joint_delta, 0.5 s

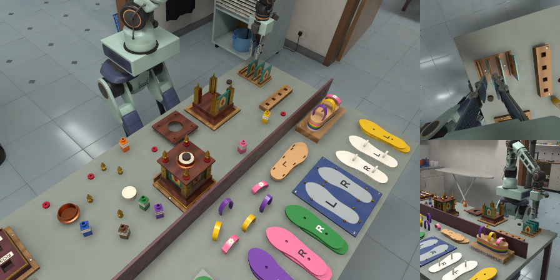R joints -29 42 34 95 -29 52 -15, 344 426 904, 0 0 -100, 100 0 0, 19. Torso joints 354. Base. Camera 1030 -713 1746, -41 52 -75, 73 68 6

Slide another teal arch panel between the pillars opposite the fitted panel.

R490526484502486473510500 B500500500
